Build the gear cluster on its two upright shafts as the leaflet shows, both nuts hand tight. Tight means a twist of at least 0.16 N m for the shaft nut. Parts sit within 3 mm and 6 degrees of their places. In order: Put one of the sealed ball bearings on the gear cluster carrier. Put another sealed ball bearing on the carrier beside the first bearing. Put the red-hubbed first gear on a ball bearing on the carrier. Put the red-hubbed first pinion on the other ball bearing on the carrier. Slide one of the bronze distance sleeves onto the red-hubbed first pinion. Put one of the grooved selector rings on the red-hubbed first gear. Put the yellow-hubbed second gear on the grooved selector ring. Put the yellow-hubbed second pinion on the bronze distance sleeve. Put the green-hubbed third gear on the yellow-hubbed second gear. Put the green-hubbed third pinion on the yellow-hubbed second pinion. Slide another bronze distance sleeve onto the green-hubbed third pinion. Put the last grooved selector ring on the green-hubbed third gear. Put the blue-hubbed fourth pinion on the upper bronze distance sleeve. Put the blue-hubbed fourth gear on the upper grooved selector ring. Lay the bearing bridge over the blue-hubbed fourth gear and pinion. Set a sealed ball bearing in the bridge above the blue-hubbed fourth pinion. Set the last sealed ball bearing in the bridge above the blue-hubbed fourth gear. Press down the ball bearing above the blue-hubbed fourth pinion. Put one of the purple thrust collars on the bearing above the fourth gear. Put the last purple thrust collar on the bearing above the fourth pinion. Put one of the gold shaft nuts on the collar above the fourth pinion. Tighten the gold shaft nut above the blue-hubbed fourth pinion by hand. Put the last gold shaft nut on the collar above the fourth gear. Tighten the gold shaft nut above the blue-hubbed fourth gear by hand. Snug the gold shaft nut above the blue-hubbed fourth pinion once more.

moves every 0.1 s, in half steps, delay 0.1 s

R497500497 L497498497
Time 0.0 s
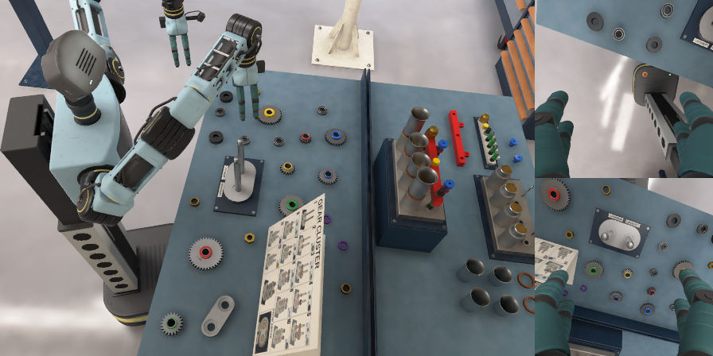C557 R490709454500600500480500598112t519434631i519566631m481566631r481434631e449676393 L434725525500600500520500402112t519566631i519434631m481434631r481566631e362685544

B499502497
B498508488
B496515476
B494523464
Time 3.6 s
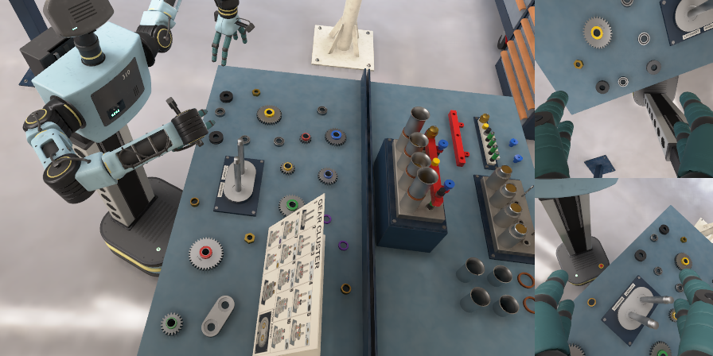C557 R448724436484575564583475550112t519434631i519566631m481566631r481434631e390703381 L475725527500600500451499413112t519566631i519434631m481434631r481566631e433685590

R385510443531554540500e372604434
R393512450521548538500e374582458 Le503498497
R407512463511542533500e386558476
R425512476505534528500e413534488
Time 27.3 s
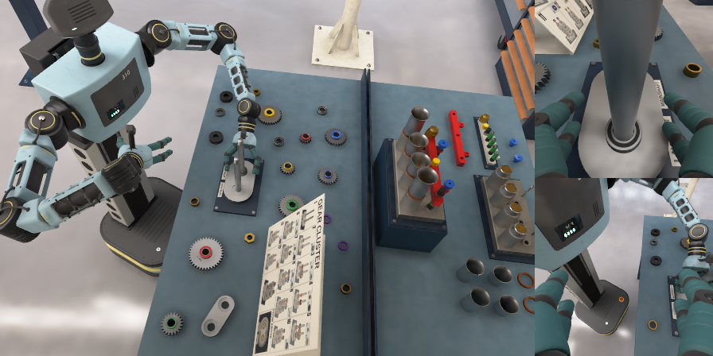C557 R420728424498557582600500503112t519434631i519566631m481566631r481434631e353727366 L485800456489550414401500513082t519549631i519451631m481444630r481552631e463750572

hold
Lr500499500
R498502504 Lm500502500
R502512514500502500500 L497488501m500502500
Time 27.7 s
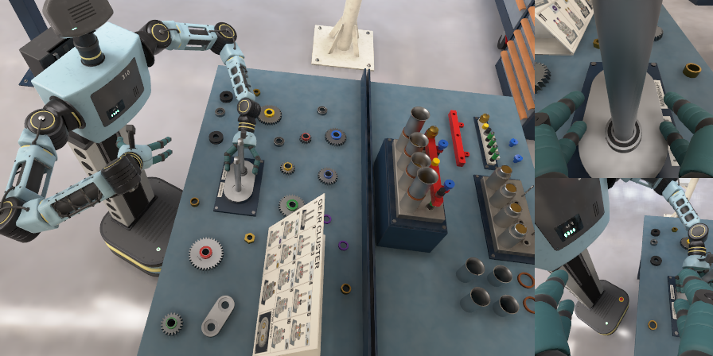C557 R420728424498557582600500503112t519434631i519566631m481566631r481434631e353727366 L485800456489550414401500513082t519549631i519451631m481450631r481549631e463750572

R507526529500504500500t500506500i500494500m500494500r500506500 L498474504
R517550556502508501500t500512500i500488500m500488500r500512500 L500444509503504497500
R527572582503510499500t500512500i500489500m500489500r500511500 L503416519508510497500
R535586605504512500500t500511500i500489500m500489500r500511500 L507388534514516498500
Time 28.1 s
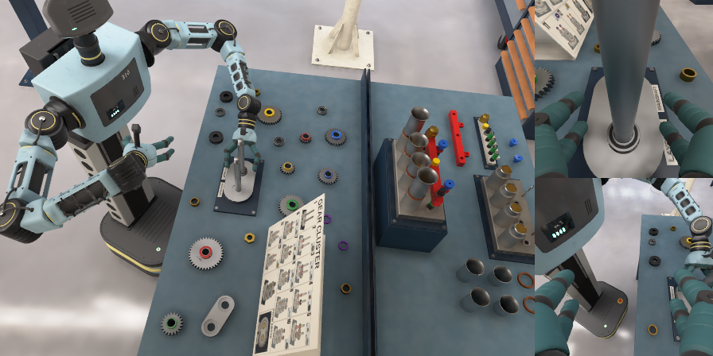C557 R423734431500557582600501500099t519443631i519558632m481558632r481442632e353728366 L485794457488551415401500514082t519549631i519451631m481451631r481549631e464747573

R538588617503514499500t500511500i500489500m500489500r500511500 L509372548519522497500t500499500i500501500r500499500
R540586623503514499500t500511500i500489500m500489500r500511500e556534512 L513366565524524495500e505436519
R539582624503514497500t500511500i500489500m500489500r500511500 L513366576524526495500
R541580625503512497500t500510500i500490500m500490500r500510500 L515372585525528493500
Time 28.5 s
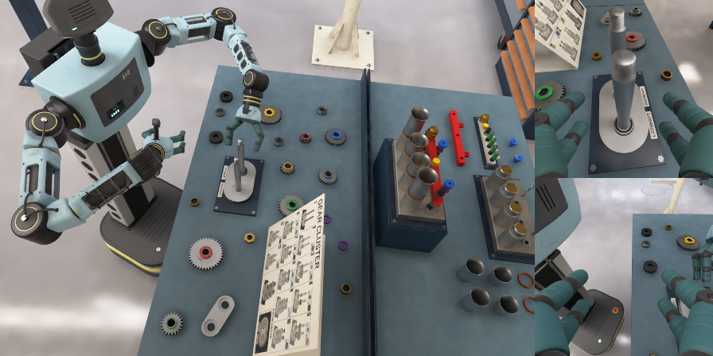C557 R430749451505555583600501493073t519457631i519545632m481545632r481455632e361735367 L487772466480561423403501526081t519548631i519451631m481451631r481548631e464737577

R540578627503512497500t500504500i500491500m500491500r500509500 L516378592526530492500
R542578628503512499500t500503500i500496500m500496500r500504500 L519386600526530490500
R543576630503514499500i500500499m500500499r500500499 L518394607527532488500
R543574630503514497500t500505499i500495499m500495499r500505499e593534563 L518408613530534487500
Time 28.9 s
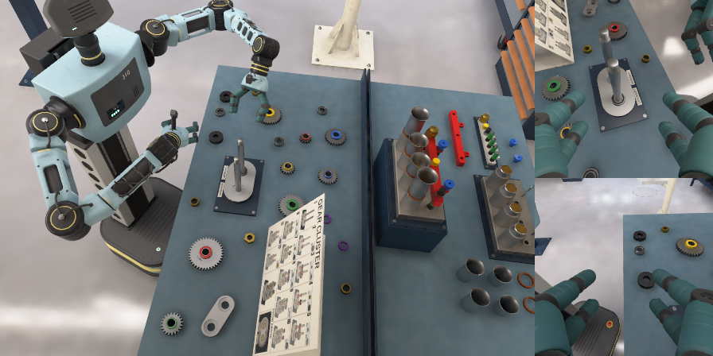C557 R438763473511554584599501487057t519464631i519537632m481537632r481463632e376742373 L490751483472573438409501542080t519548631i519452631m481451631r481548631e464729579

R542572632502512496500t500500499i500499500m500499500r500501500e593528572 L517422610531536485500
R541572630502512496500t500504499i500492499m500492499r500508499e588528583 L512444591526532485500
R541570630502512496500t500499500i500500501m500500501r500499500e581532593 L508464565520524489500
R543570630503514497500i500501500m500501500r500499500e573536602 L502482534513516495500
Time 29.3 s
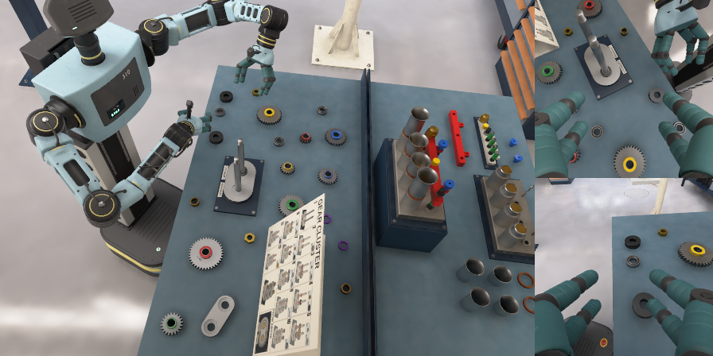C557 R447776497516552584598501480050t519467630i519533631m481533631r481467631e393748385 L494739502469584456419501558080t519548631i519452631m481451631r481548631e465724579

R543568630503514497500
R542566628503514499500 L497498503503504499500
R539560620501514498500
R530548596502512496500
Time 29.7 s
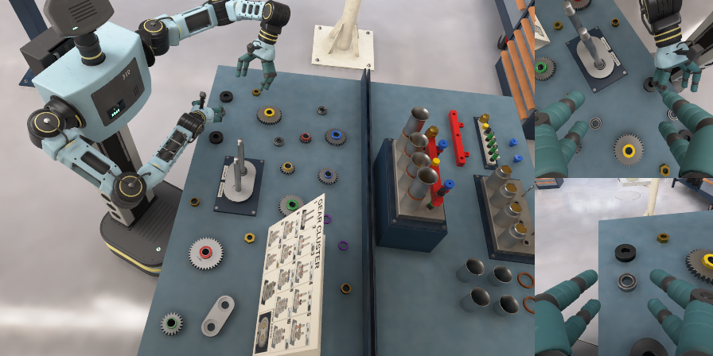C557 R455789520522551583596501474054t519465631i519535631m481535631r481465631e405755404 L494738505468586461422500563080t519548631i519452631m481451631r481548631e466723578

R518532567502510496500
R509516535
R503506512
hold
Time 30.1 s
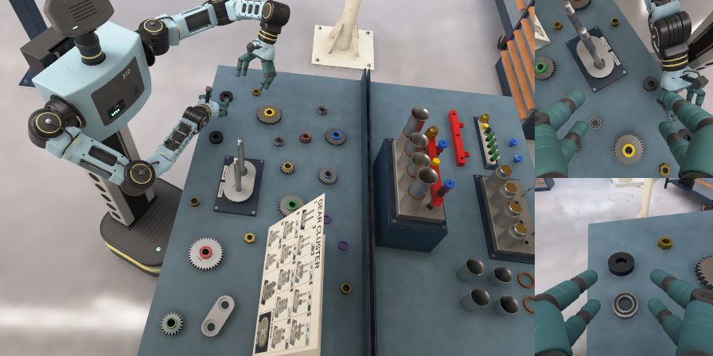C557 R459794531527550582595500469054t519465631i519535631m481535631r481465631e408760418 L494738505469587461422500563080t519548631i519452631m481451631r481548631e465723578

hold
R498500499
hold
hold
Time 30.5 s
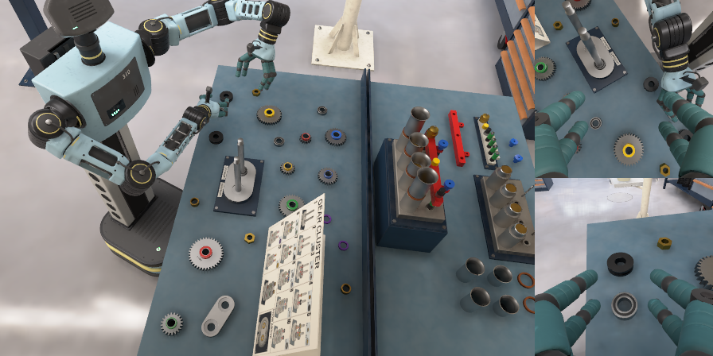C557 R459794531527550582595500469054t519465631i519535631m481535631r481465631e408760419 L494738505469586461422500563080t519548631i519452631m481451631r481548631e465723578

L497498497
R497500497 L495498496
hold
hold
hold
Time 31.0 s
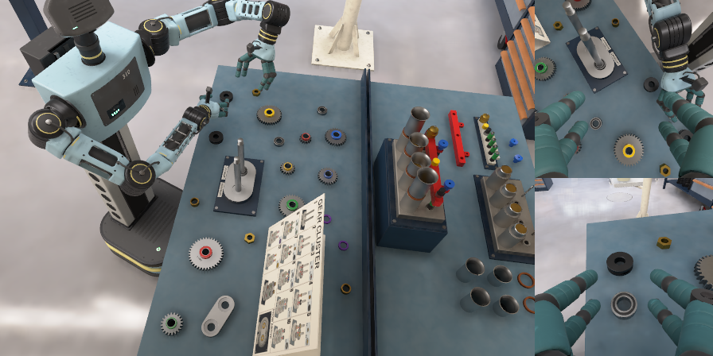C557 R459795531527550582595500469054t519465631i519535631m481535631r481465631e408760419 L494738504469586461422500563080t519548631i519452631m481451631r481548631e466723577

R498506504
R499516506
R502534514
R503548519e501508531
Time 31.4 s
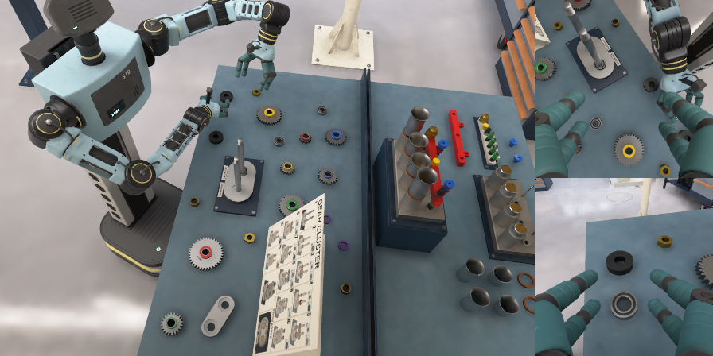C557 R460797532527550582595500469054t519465631i519535631m481535631r481465631e408760420 L494738504469586461422500563080t519548631i519452631m481451631r481548631e466723578

R504552521
R503544519t500506500i500494500m500494500r500506500
R501530512t500512500i500488500m500488500r500512500
R499518506t500512500i500488500m500488500r500512500
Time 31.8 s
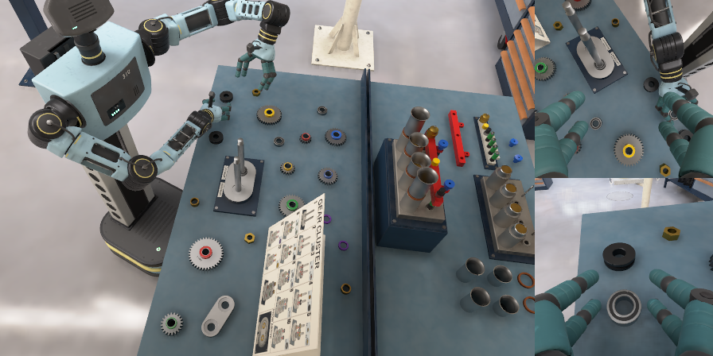C557 R461805536527550582595500469048t519468631i519533631m481533631r481468631e407762425 L494738505469586461422500563080t519548631i519452631m481451631r481548631e466723578

Rt500511500i500488500m500488500r500512500
Rt500499500i500498499m500497499r500503499
R498502499t500500499i500496498m500492497r500508497
Rt500503497i500491496m500486495r500515495
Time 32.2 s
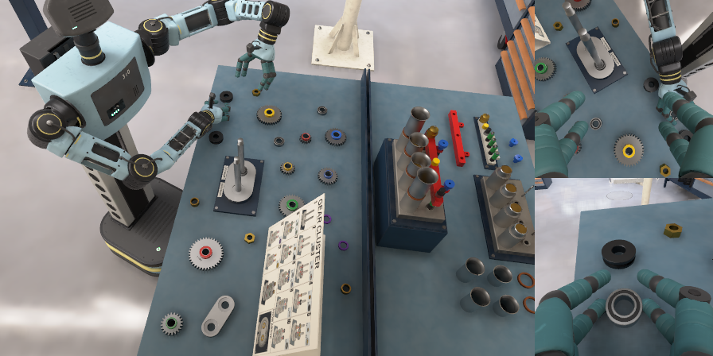C557 R461807536527550582595500469028t519478631i519522631m481527632r481473632e407763427 L494738504469587461422500563080t519548631i519452631m481451631r481548631e466723578

Rt500507497i500489496m500484495r500517495
hold
Rt500502500i500496499
Ri500499500
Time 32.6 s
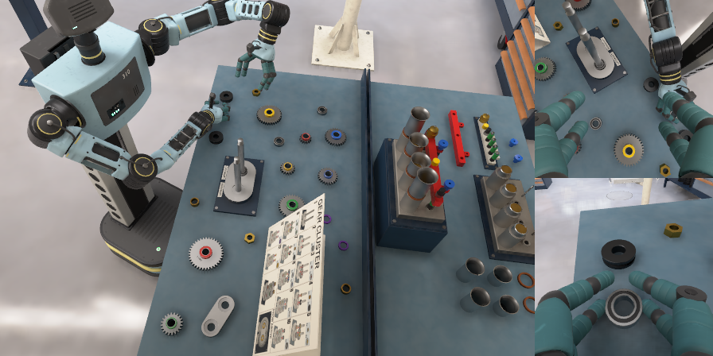C557 R461807536527550582595500469013t519483628i519512627m481526631r481473631e407763427 L494738505469586461422500563080t519548631i519452631m481451631r481548631e466723578

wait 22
R497488497
R498474495
R501446483500504500500
R504422467500508500500
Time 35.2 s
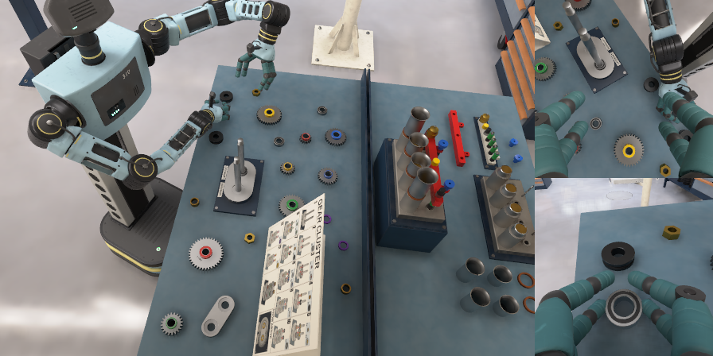C557 R461804536527550582595500468012t519483628i519512627m481526631r481473631e407763426 L494738504468586461422500563080t519548631i519452631m481451631r481548631e466723577

R509400445500514500500
R513392425500518500500
R519390408500520500500e494468421
R521394398500520500500e489462416
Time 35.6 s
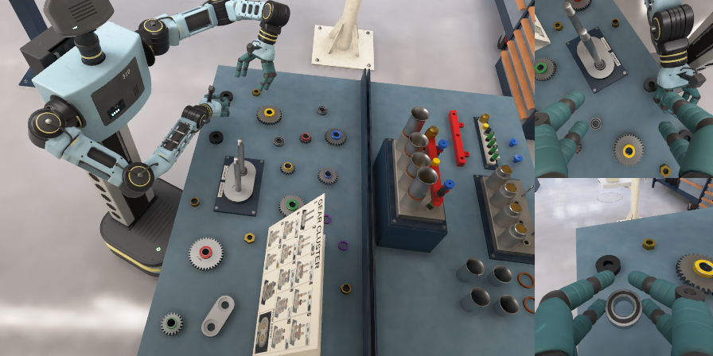C557 R464788525534550579592500460012t519483628i519512627m481526631r481473631e407759416 L494738504468586461422500563080t519548631i519452631m481451631r481548631e466723578

R523402390500520500500e484458417
R525408384500520500500e477456418
R527414381500518500500e472456420
R526420376502518501500e468456425
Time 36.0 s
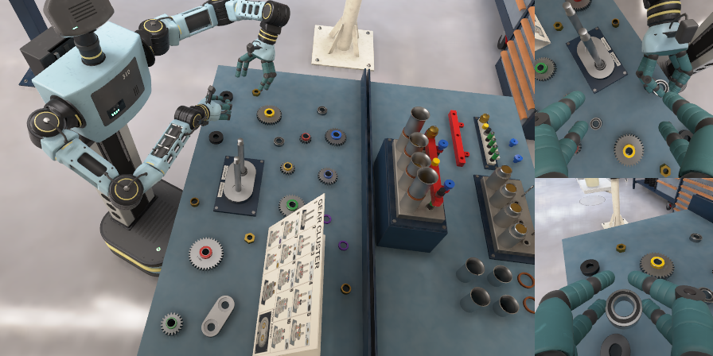C557 R468771506544551574586500449012t519483628i519512627m481526631r481474631e405752402 L494738504468586461422500563080t519548631i519452631m481451631r481548631e465723578

R528426372500518500500
R529432371500520500500
R530438369501520498500
R529444364500520500500
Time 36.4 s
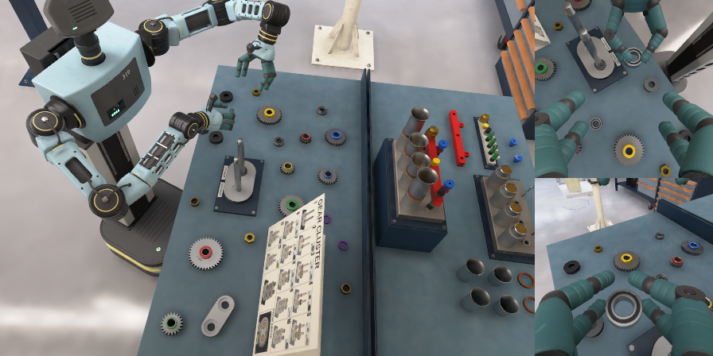C557 R474758483552550569579500439012t519483628i519512627m481526631r481474631e398745388 L494738504468586461422500563080t519548631i519452631m481451631r481548631e465723578

R529452360500522500500
R530462358500522500500e450476456
R530476362500524500500e450480460
R529488371500524500500e455486469
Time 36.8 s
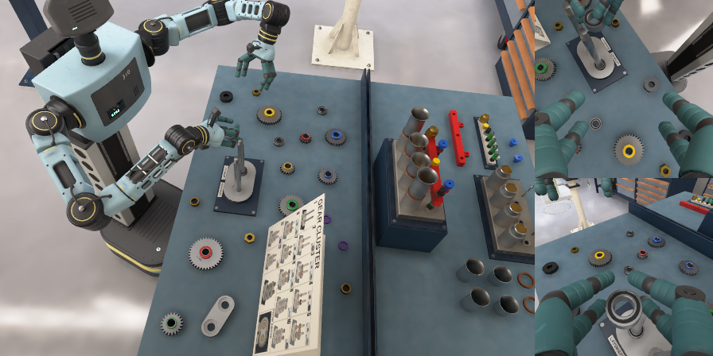C557 R479750458561550561571500429012t519483628i519512627m481526631r481474631e388741379 L494738504468586461422500563080t519548631i519452631m481451631r481548631e465723578

R521498398500520500500
R514504430500514500500
R506504461498508499500
hold
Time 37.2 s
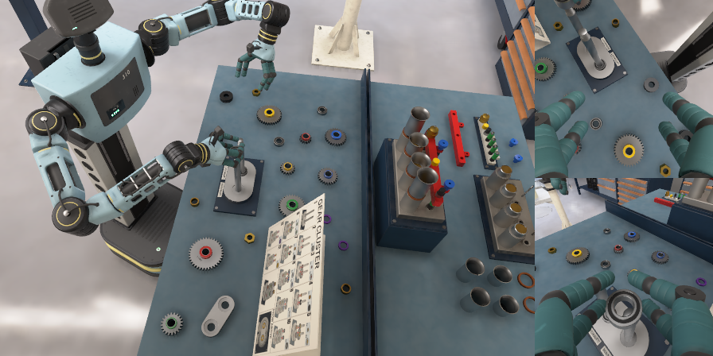C557 R483750441567550554563501422012t519483628i519512627m481526631r481474631e382739375 L494738504469586461422500563080t519548631i519452631m481451631r481548631e465723578

hold
hold
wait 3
R496496500
hold
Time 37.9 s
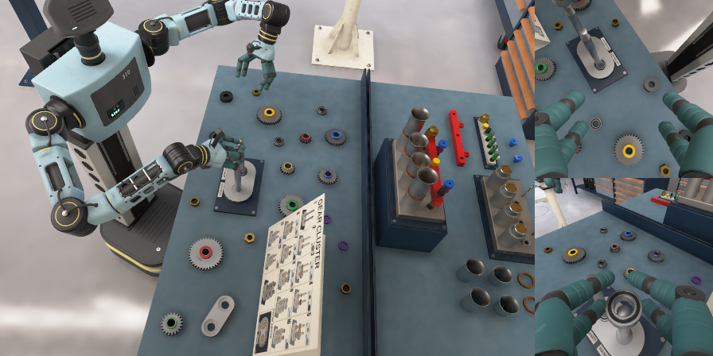C557 R484750440568551553562500421012t519483628i519512627m481526631r481474631e381739374 L494738504469586461422500563080t519548631i519452631m481451631r481548631e465723578

hold
hold
R497498501
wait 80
R496506500
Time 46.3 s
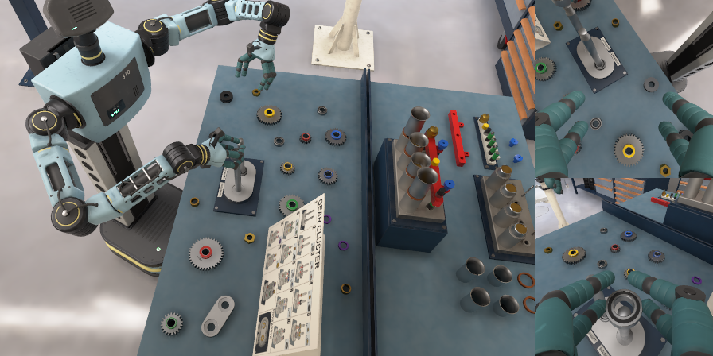C557 R484750440568551553562500421012t519483628i519512627m481526631r481474631e381739374 L494738504469586461422500563080t519548631i519452631m481451631r481548631e465723578

R496514500503500499500
R498528499
R498538499
R498548499
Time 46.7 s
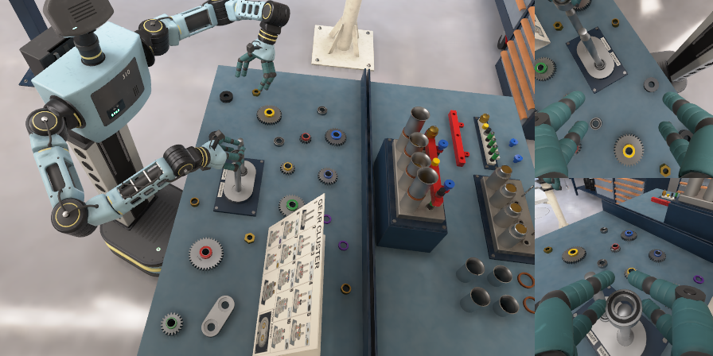C557 R484753440568550554562501421012t519483628i519512627m481526631r481474631e380740374 L494738504469586461422500563080t519548631i519452631m481451631r481548631e465723578

R497556501
R496572500
R496588500e490532507
R496606498e490536509
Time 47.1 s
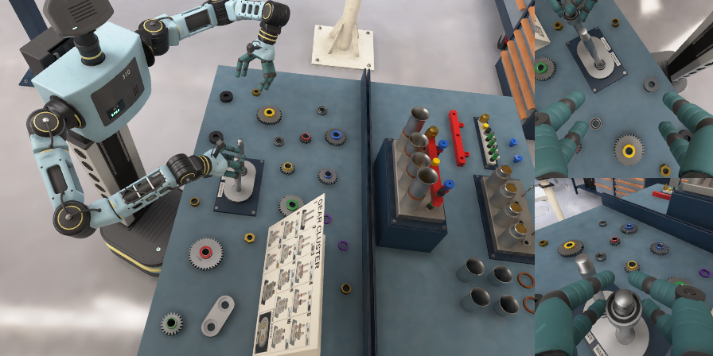C557 R484764440568550554562501421012t519483628i519512627m481526631r481474631e379745375 L494738504469586461422500563080t519548631i519452631m481451631r481548631e465723578

R496616498
R496622498
R496618500
R496602500
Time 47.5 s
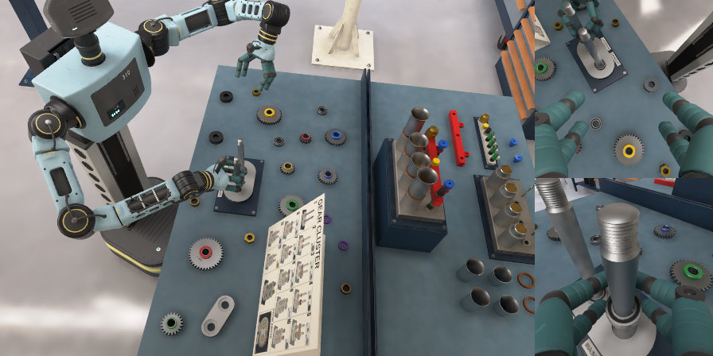C557 R484785440568550554562501422012t519483628i519512627m481526631r481473631e377752377 L494738504469586461422500563080t519548631i519452631m481451631r481548631e465724578

R496580500
R496552498
R496528498i500501500m500485496r500515496
Rt500492502i500509503m500494499r500507499
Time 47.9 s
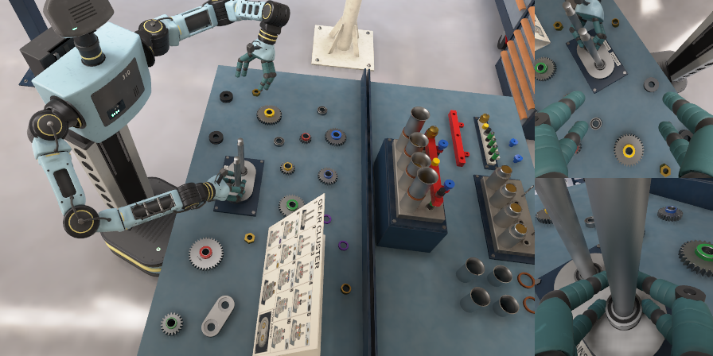C557 R484799440568549554562501422012t519483628i519512627m481526631r481474631e377758381 L494738504469586461422500563080t519548631i519452631m481451631r481548631e465723578

Rt500479503i500525505m500510501r500490501
R496502498t500471502i500534503m500521500r500479500
Rt500476501i500529501m500523500r500477500
R498502499m500522499r500484499
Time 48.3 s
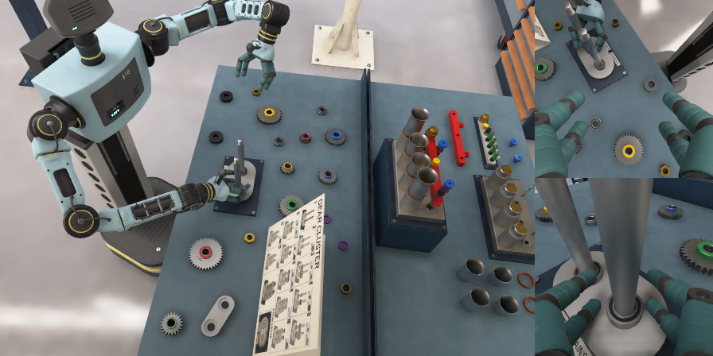C557 R484799440568549554562500422062t519459632i519537632m481536631r481461632e377759381 L494738505469586461422500563080t519548631i519452631m481451631r481548631e465723578

Rm500518498r500493499
Ri500503500m500513498
Rm500507499
Rm500498500
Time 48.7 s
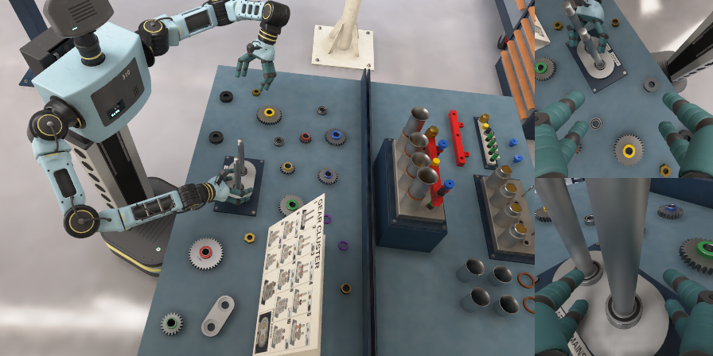C557 R484800440568550554562501421082t519451632i519549631m481556630r481451631e377759381 L494738504468586461422500563080t519548631i519452631m481451631r481548631e466724578

Rm500493501
hold
Rm500495501
Rm500496501
Rm500496501r500500501
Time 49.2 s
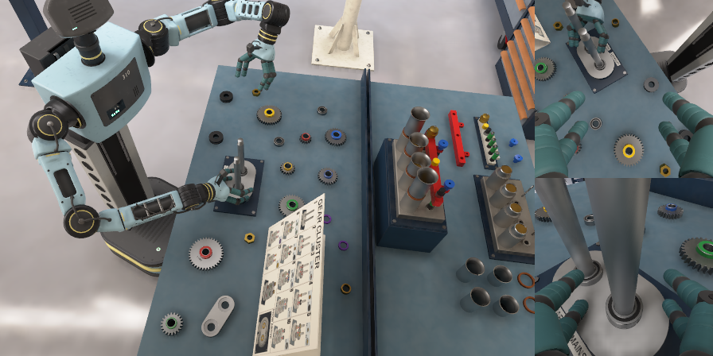C557 R484800440568550554562501421082t519451632i519549631m481551631r481451631e377759381 L494738504469586461422500563080t519548631i519452631m481451631r481548631e465724578

hold
R497498501498500499500t500504499i500494500m500493500r500507500
R497496501t500510500i500488500m500488500r500511500
R500496500t500511500m500488500r500511500
Rt500512500i500489500m500501500r500512500
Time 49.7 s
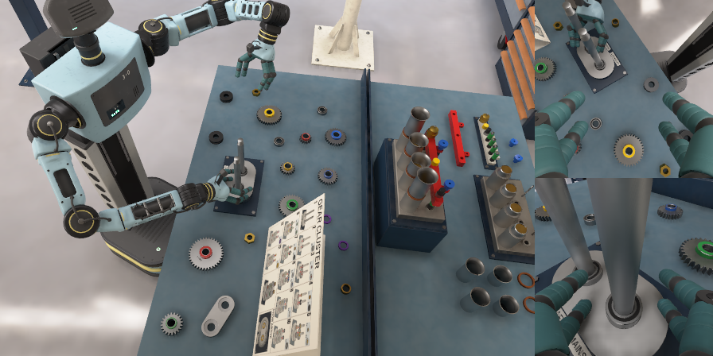C557 R484799440568550554562500421069t519457631i519542631m481545631r481457631e377759381 L494738504469586461422500563080t519548631i519452631m481451631r481548631e465724578

Rt500512500i500488500m500505500r500512500
Rt500512500i500488500r500512500
Rt500512500i500488500r500512500
Rt500512500i500488500r500512500
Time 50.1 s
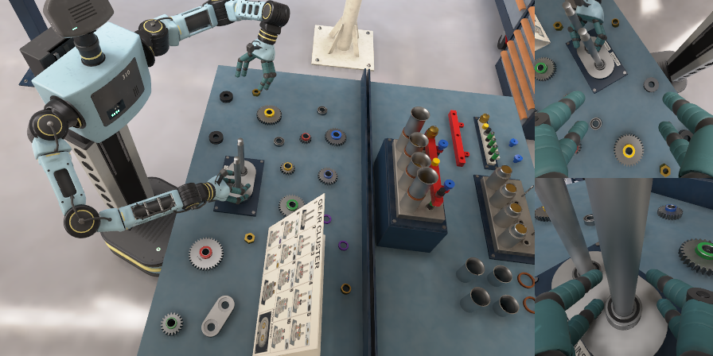C557 R484799440568550554562500421041t519472631i519529631m481546631r481470631e377759381 L494738504469586461422500563080t519548631i519452631m481451631r481548631e465724578

Rt500501499i500497499m500495500r500503499
Rt500501498i500495498m500489500r500508497
Rt500504497i500491496m500483499r500513495
Rt500507498i500488496m500484499r500516495
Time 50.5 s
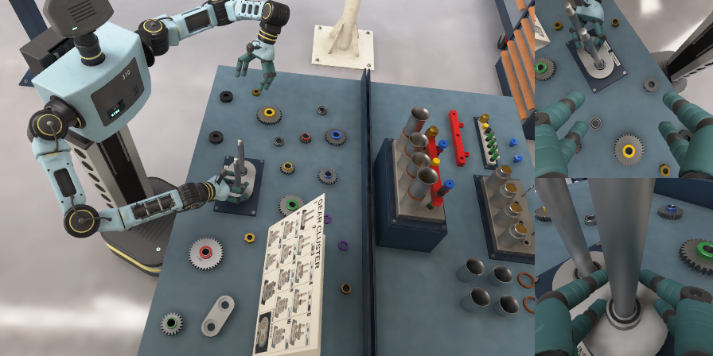C557 R484799441568550554562500421027t519478630i519521630m481540631r481474631e377759381 L494738505469586461422500563080t519548631i519452631m481451631r481548631e465724578

Rt500509498i500487496m500485498r500519495
Rt500508499i500490498m500489498r500519495
R498498495t500506499m500491498r500519495
Ri500496499
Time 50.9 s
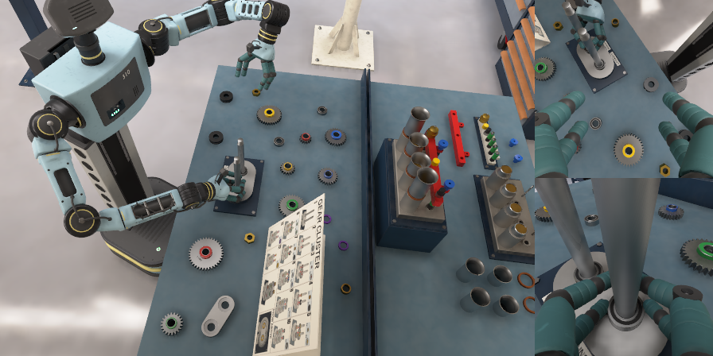C557 R484799441568550554562500421004t519488628i519509627m481529630r481476631e377759381 L494738505469586461422500563080t519548631i519452631m481451631r481548631e466724578

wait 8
R498496495
R498494495
R498492495
Rr500520494
